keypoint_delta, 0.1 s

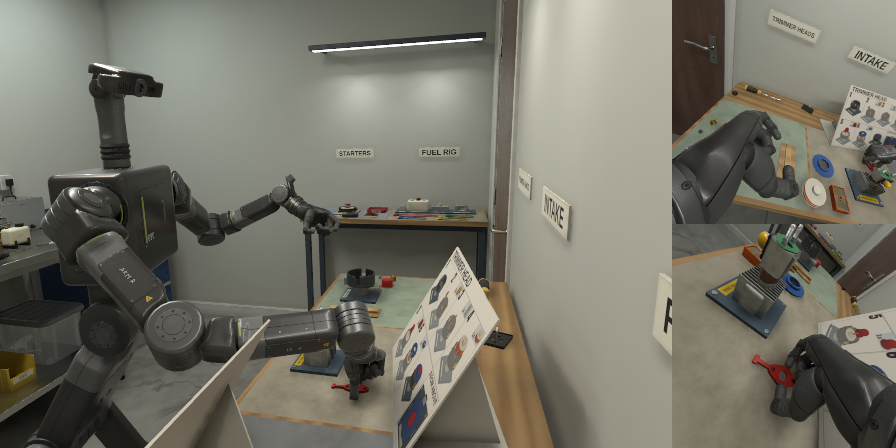R 31 544 884, 0 100 0, 24 0 97, 16, tips 17 24 107, 17 67 108, 6 44 67, -10 41 60, -21 41 54. L -51 318 1401, 13 57 -81, -99 0 -16, 28, tips 16 -17 107, 16 -76 107, 6 -44 74, -10 -40 66, -22 -39 60. Base. Camera 1420, -1 20 98, 100 3 0

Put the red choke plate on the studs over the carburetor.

R498482500501500504498500495t500501499i500497499m500501499r500500499l500500499 L501500500495500499504500501t500500500m500500500r500500500l500500500
